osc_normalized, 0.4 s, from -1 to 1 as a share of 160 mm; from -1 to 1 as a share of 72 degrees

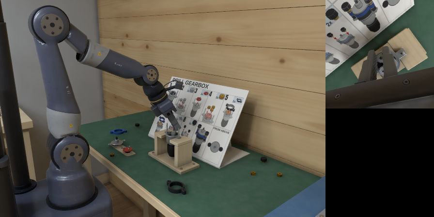R 443 -69 138, 47 -17 -87, -34 -94 0, 13. Base. Camera -193 -830 492, 58 77 -28, 80 -60 -1

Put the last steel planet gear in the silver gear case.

[-0.001, 0.001, -0.052, 0.000, 0.000, 0.000, 1.00, 0.000, 0.000, 0.000]
